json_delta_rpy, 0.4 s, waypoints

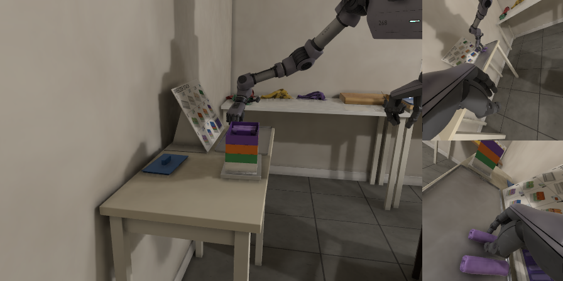R 395 -571 24, 3 4 -100, 83 56 5, 9, tips 15 29 125, 22 63 126, 5 44 74, -11 40 66, -27 38 59. L 292 209 221, 0 -4 -100, -8 100 -4, 21, tips 15 -29 124, 22 -65 125, 5 -65 125, -11 -40 66, -27 -37 60. Base. Camera 1247 827 455, -43 -86 -29, -89 45 0

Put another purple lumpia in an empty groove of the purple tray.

{"right": {"position": {"x": 2.2, "y": 4.5, "z": 25.0}, "rotation": {"roll": 0.3, "pitch": -0.2, "yaw": 0.6}, "grip": 0.00, "thumb": {"thumb_x": 0.2, "thumb_y": 8.6, "thumb_z": -2.3}, "index": {"index_x": -1.1, "index_y": -8.3, "index_z": -2.9}, "middle": {"middle_x": 0.0, "middle_y": 0.1, "middle_z": -4.7}, "ring": {"ring_x": 0.0, "ring_y": 0.0, "ring_z": -4.7}, "little": {"little_x": 0.0, "little_y": 0.0, "little_z": -3.0}}, "left": {"position": {"x": -0.1, "y": 0.0, "z": 0.0}, "grip": 0.21, "thumb": {"thumb_x": -0.2, "thumb_y": 0.3, "thumb_z": -0.6}, "index": {"index_x": -0.3, "index_y": -0.8, "index_z": 0.0}, "middle": {"middle_x": 0.0, "middle_y": -0.2, "middle_z": 0.1}, "ring": {"ring_x": -0.2, "ring_y": 0.0, "ring_z": 0.1}, "little": {"little_x": -0.3, "little_y": 0.1, "little_z": 0.1}}, "base": {"forward": -0.2, "left": -0.1, "turn_left": 0.0}}
